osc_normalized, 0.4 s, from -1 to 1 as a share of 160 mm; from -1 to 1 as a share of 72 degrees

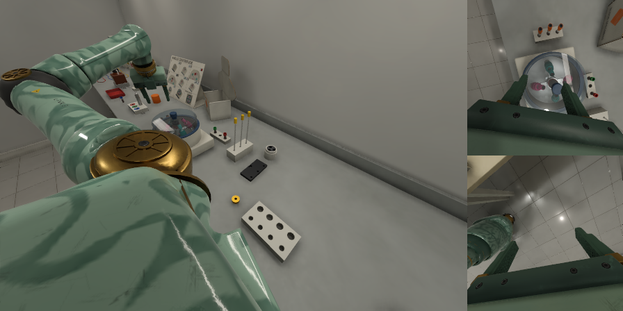R 198 -677 196, 0 0 -100, 0 -100 0, 110. L 107 782 259, 4 31 -95, 99 -12 0, 65. Base. Head 65 43. Camera 122 75 528, 31 66 -68, 91 -42 0

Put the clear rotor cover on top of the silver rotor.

[-0.002, 0.001, 0.001, 0.000, 0.000, 0.000, -1.00, -0.342, 0.195, 0.266, 0.000, 0.000, 0.000, -0.18, 0.000, 0.000, 0.000, 0.000, 0.000]
